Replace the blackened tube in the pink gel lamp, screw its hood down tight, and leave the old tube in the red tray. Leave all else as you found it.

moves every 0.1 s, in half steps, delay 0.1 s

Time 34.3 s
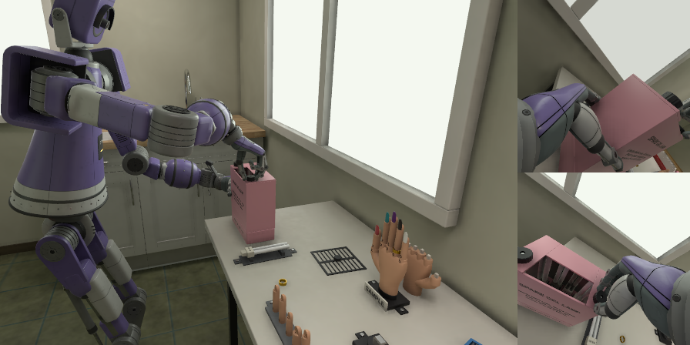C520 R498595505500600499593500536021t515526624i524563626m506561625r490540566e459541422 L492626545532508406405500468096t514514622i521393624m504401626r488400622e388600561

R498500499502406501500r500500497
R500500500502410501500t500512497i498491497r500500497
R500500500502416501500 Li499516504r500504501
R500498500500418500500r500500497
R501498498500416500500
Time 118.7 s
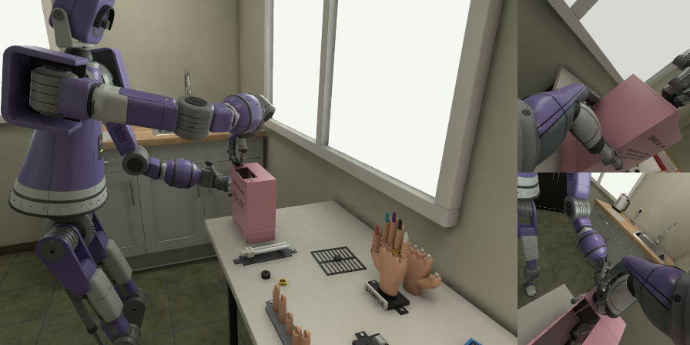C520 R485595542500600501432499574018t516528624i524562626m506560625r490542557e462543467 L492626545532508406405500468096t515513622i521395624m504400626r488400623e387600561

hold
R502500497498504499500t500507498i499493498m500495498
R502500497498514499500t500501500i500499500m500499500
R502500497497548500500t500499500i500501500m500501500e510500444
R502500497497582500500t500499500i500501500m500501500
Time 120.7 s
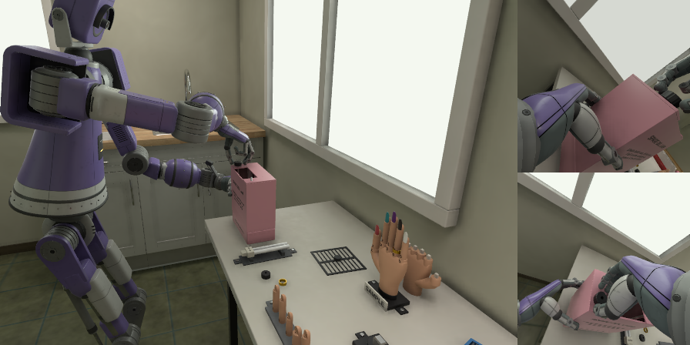C520 R485594542500600501600500505031t515524624i523569625m506570625r490540566e462545464 L492626545532508406405500468096t515513622i520395624m504400626r488400623e388600561

hold
hold
R500500500500498500500t500505500i500495500m500495500
R500500500500496500500
R500500500500494500500t500505500i500495500m500495500
R502500501500494500500t500499500i500495500m500495500
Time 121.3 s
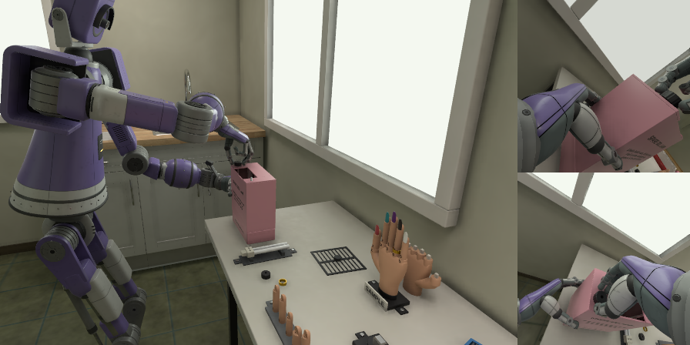C520 R485595542500600500600500506025t515526625i523566626m506566625r490540566e462545464 L492626545532508406405500468096t514513622i521395624m504400626r488399623e387600561

R502500501500494500500i500495500m500495500
R500500500500486500500i500499500m500495500
R500500500500454500500t500505499i500498499m500500499
R500502500500420500500t500511498i500496499m500498499r500500499e510486434
R498500499500400500500t501515497i499493498m500496498r500500497
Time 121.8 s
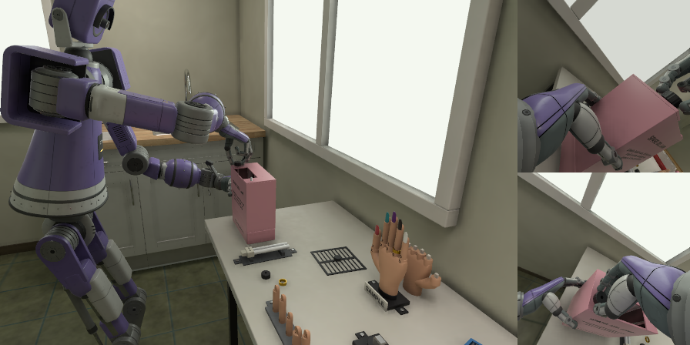C520 R486595542500600500598500522022t515525625i524562626m506561625r490540566e463544460 L492626545532508406405500468096t514513622i521395624m504400626r488399623e387600561

R500500497502398501500t500515496i499493498m500494498
R501500498502398501500i498492497m499493497r500500497
R501500498502400501500r500500497e506472470
R503500500500406500500
R503500500500414500500i499491497r500500497
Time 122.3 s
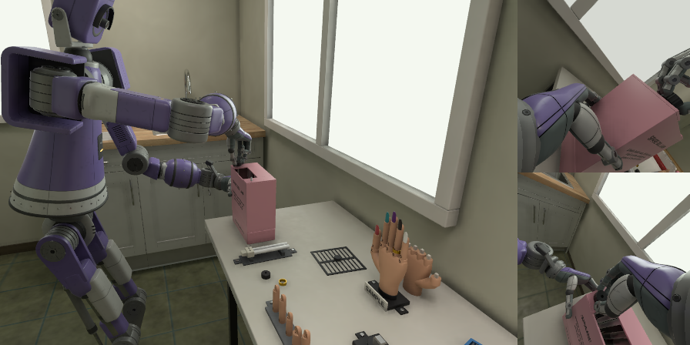C520 R485595542500600499544500590018t516529624i524562625m506561625r490540562e464539446 L492626545532508406405500468096t514513622i521395624m504400626r488399623e387600561

R503500500502416501500
R503500500502410501500r500501497
R503500500500406500500 Lt501477504
R503500500500402500500
R501500498499412502500t498512497r500501499
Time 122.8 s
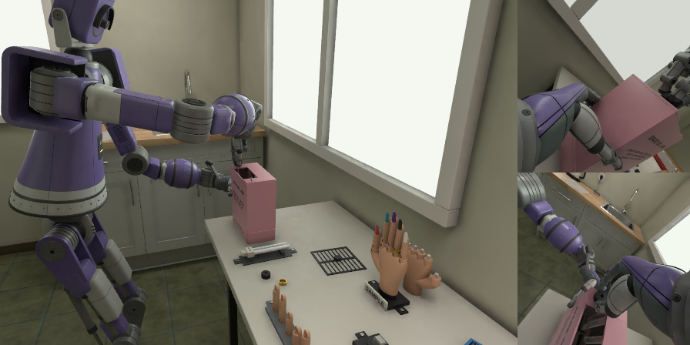C520 R485595542501600500467500594018t517529624i524562625m506561625r490541558e464542454 L492626545532508406405500468096t514513622i521395624m504400626r488399623e387600561

R498500499500444503500
R500500500499478502500
R501500498r500501499
hold
Rt499508498i499494499m500496499
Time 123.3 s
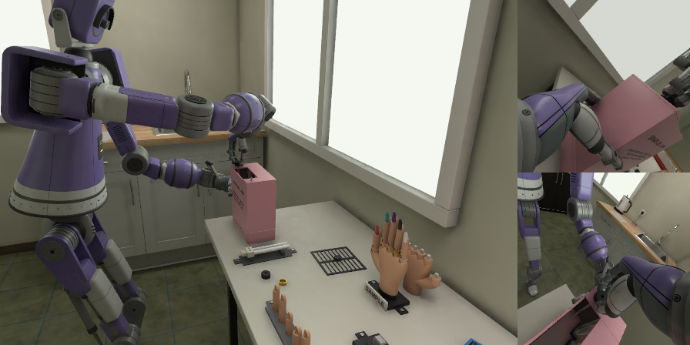C520 R485595542499600500432499573018t516529624i524562625m506561625r490542556e462542468 L492626545532508406405500468096t515513622i521395624m504400626r488399623e387600561

R501498498500504500500t500502500i500499500m500499500r500499500
R501500498498520499500t500499500i500501500m500501500r500499501e507496473
R503500500498556499500t500498500
R503500500500586500500i500502499m500502499
R500500497502596501500t500497500i500502500m500502500e510488409
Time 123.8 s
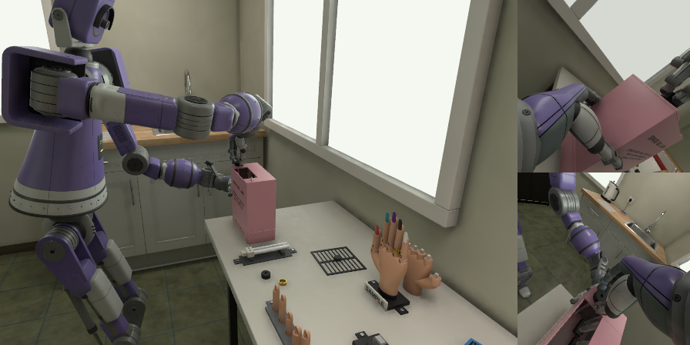C520 R486595542500600499452501588022t516527624i525565626m506563625r490542557e463542462 L492626545532508406405500468096t515513622i521395624m504400626r488399623e387600561

R498500499502594501500t500497500i499503500m500504500
R497500500502588501500i499503500
R497500500502586501500e499502470
R497498500500586500500m500502500r500499504e496522488
R500500500500590500500t499500500i500501500r500499505
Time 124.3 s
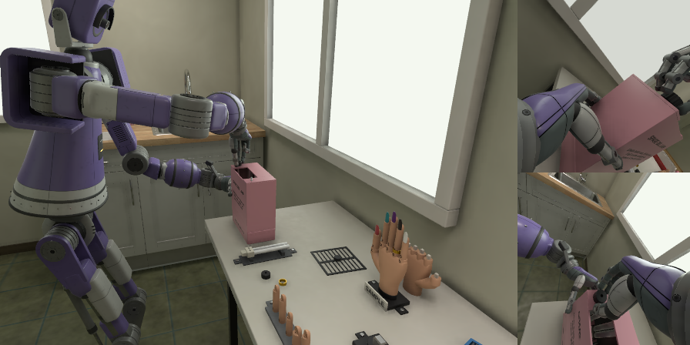C520 R485595541500600500531501595029t516524624i524569625m506567625r490542557e465538446 L492626545532508406405500468096t515513622i521395624m504400626r488399623e388600561

R502500501501596498500m501502500r500498506
R500500503501600498500r500499505
R500500503500606500500r500500504e495516567
R502498501500604500500
R500500500498594499500
